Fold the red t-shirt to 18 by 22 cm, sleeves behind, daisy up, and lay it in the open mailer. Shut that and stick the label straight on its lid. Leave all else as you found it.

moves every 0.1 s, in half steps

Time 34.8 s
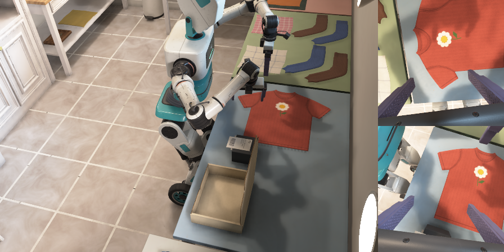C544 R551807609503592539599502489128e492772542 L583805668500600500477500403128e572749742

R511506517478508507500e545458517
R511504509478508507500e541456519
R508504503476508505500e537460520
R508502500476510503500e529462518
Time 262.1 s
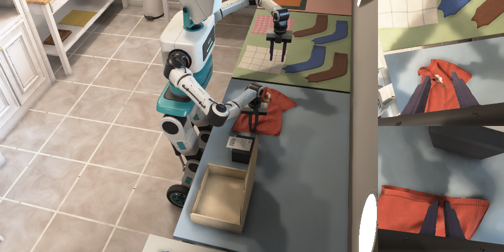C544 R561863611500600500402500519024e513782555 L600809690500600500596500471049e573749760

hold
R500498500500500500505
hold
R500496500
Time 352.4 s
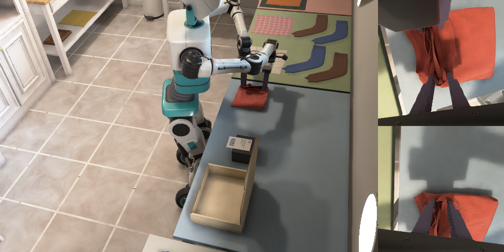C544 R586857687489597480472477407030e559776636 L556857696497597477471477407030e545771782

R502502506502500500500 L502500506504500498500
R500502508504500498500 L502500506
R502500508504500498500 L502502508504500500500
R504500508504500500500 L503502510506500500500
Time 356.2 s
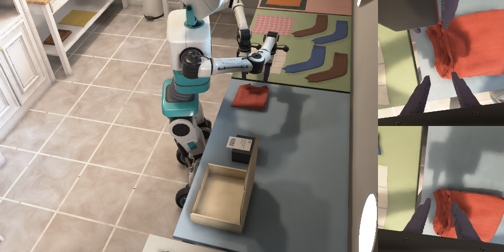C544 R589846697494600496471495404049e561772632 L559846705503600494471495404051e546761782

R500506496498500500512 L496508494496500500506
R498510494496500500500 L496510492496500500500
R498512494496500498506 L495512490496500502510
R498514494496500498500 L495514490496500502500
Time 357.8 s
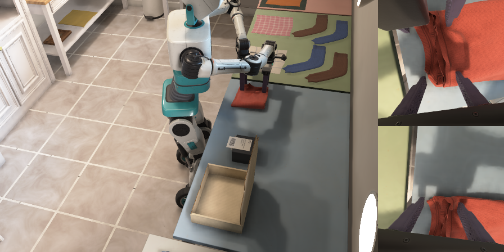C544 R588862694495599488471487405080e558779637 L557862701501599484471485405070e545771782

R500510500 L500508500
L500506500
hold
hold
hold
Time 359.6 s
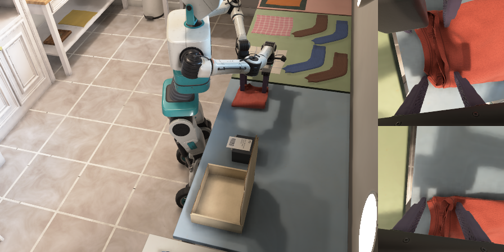C544 R588863694495599488471487405064e558779637 L557863700501599484471486406057e546771781

R497504490 L498504492
R498504492498500502495 L498504494496500500496
R497504490496500502500 L498504492
R498504492496500502495 L498504492494500502495
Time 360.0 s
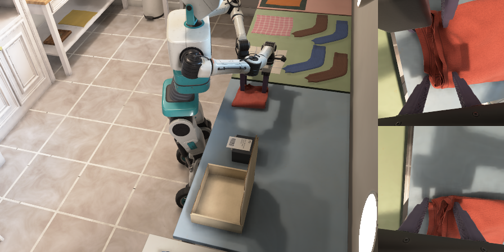C544 R588863693495599485472484405054e558779637 L557863700501599483471484406049e546771781

R497504490 L497504490
R498504492496500502495 L498504492494500502496
R497504490 L497504490
R498504492496500502494 L498504492494500500495
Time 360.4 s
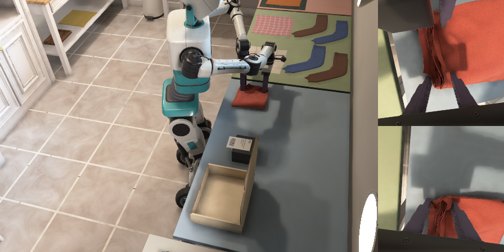C544 R587863691494598483472482406044e558779638 L557863699500598480471481406041e545772782

R497504490494500502500 L497504490
R498504492 L498504492494500502500
hold
hold
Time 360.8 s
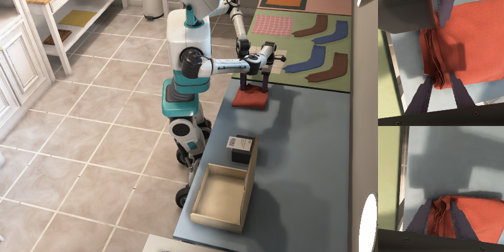C544 R587863691494598482472481406044e558779638 L556863699500598479471480406041e545772782

R498504492496502502496 L498504492494502500496
R498504492494502502490 L497504490492502502490
R500504492492500502500 L498504494492500502496
R498504494494498502497 L500504496494500500497
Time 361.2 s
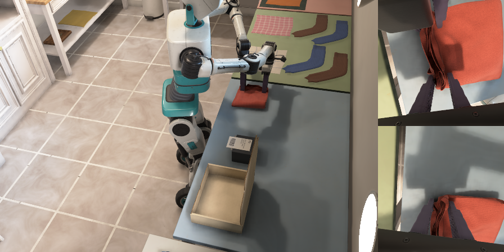C544 R587863690493597478472477407032e557779640 L556863697499597475471476407032e544772783

R498504492494500502500 L498504494494500500500
R498504492496500502495 L498504494496500502490
L498504492498500502490
R500502494498500500496 L500502494500500500497
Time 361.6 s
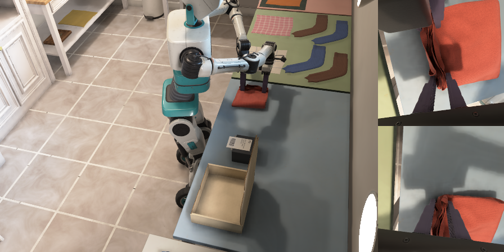C544 R586863689492597476472474407024e556779642 L556863696498597474471475408024e543773784

R500502494 L500502494
R500502494500500500495 L500500496498500500494
R500502494 L500500494
R500504494502500500495 L500502496500498500497
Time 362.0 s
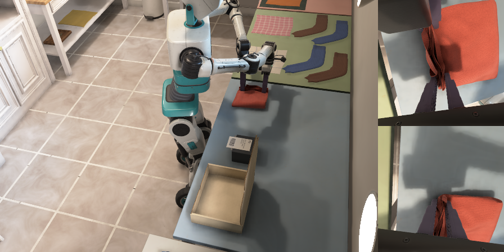C544 R586862688492597475472474408017e557779641 L555863695498596473471474408017e544773783

R500504494 L500500496
R500504494500500500492 L498500498500500500492
R500504496500500502492 L500502498500502500492
R500506496500500500494 L500504500502500500495
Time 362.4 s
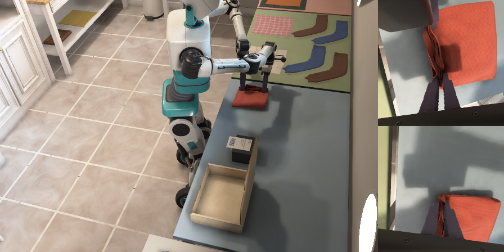C544 R586862687492597476472474407012e557778639 L555862695498596473471474408010e544773783

R500506498500500500494 L500504500502500500495
R502506498500500500495
R500506498500500500495 L498506502
R500506496500500500495
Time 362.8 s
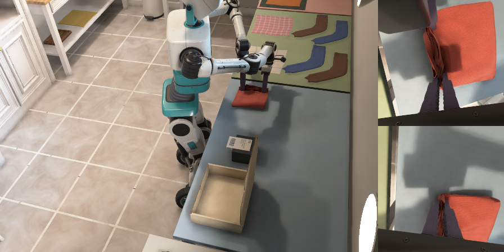C544 R586862687492597475472474408010e557778639 L555862694499596473471474408008e544773782

hold
hold
R502504496 L500504500
R502502494 L498500500
R500500494502500500500 L498498498
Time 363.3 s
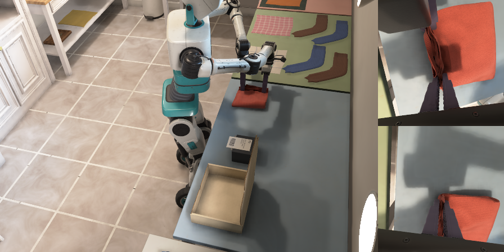C544 R586861687492597475472474407010e558778639 L555861694499596473471474408008e544773782

R500498494 L500498498
R500498492502500498500 L500498498
R500496492 L500496498
R501494492 L500492496
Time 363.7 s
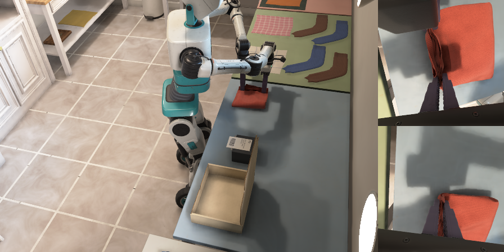C544 R585860686493597477472476407010e559778635 L555861693499596474471474408008e545772782

R502492494 L500492496500498500500
R500490494502500500500 L498490496
R500490494 L498490494
R500488492502500498500 L500488494502500500500
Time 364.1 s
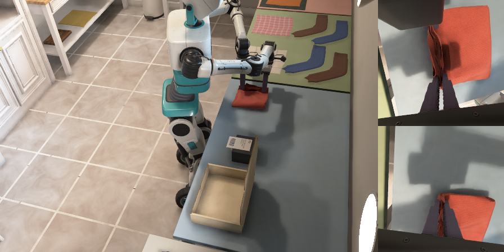C544 R585858684493597478472477407010e560776632 L555858692499596474472474408008e545772781

R498486494502498498500 L500486494
R498484492 L498484494
R498484492502500500500 L498484494
R500482494 L500482494500498500500
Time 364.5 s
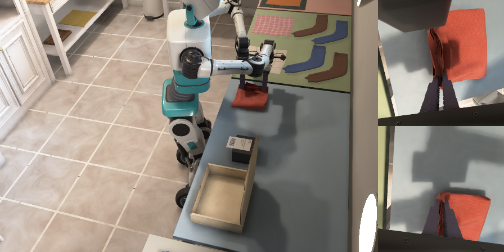C544 R585855683494598479473478406010e561775628 L554855691499597474472475407008e546770780

R500480494502498500500 L500480494
R498478494504498498500 L498478494
R498478494 L498476492502500500500
R500474494504498498500 L500474492504498500500
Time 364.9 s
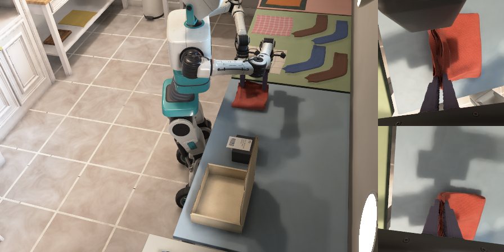C544 R585850681496598481473480406010e562772624 L554850690499597475473476407008e547768779

R500472496506498498500 L500472492504496500500
R498470496508498496500 L498470494504496498500
R498466496510496495500 L498466494506498496500
R500460496510496495500 L498462492506496498500
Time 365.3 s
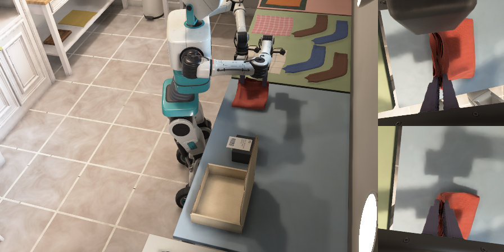C544 R584843680499599486475487404009e563768618 L554843688502598478475480405008e550764777

R498460496510496495500 L497458490506496498500
R498458496510496495500 L498458492508496496500
R498454498510496495500 L496456492508496496500
R498454498510496495500 L496454494508496498500e511458479
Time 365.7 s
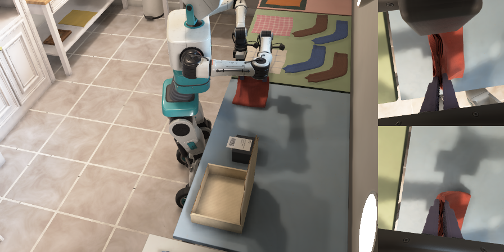C544 R584834680503600494477495403009e564764611 L553834686505598483477485404008e553758772

R498454500510496495500 L496454496506496498500e507460482
R498454500510496495500 L498454494506496498500
R498454502512496493500 L498454496508496498500
R498460500510494493500 L498458500508494498500
